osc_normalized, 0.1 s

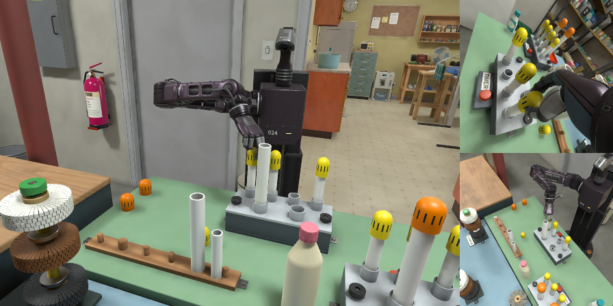R 416 -108 1107, 0 3 -100, 79 61 2, 27, tips 12 19 104, 21 58 105, 6 58 105, -8 36 47, -19 35 43. Base. Camera 1281 -122 1451, -93 -6 -37, -8 100 3

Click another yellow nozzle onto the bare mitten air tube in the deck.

[-0.002, 0.001, -0.008, 0.000, 0.000, 0.000, 0.72, 0.000, 0.000, 0.000, 0.000, 0.000, 0.000, 0.000, 0.000, 0.000, 0.000, 0.000, 0.000, 0.000, 0.000, 0.000, 0.000, 0.000, 0.000]
